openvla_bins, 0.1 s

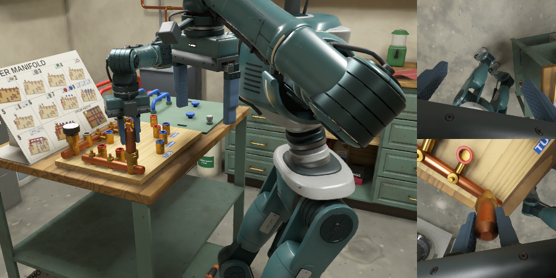R -210 -1 1081, 0 92 38, 92 -16 36, 27. L -7 -53 680, 0 93 38, -67 -28 69, 110. Base. Camera 1399, 0 -92 -39

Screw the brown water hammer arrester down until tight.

127 128 129 128 135 131 40 128 128 128 128 128 128 255 128 128 128
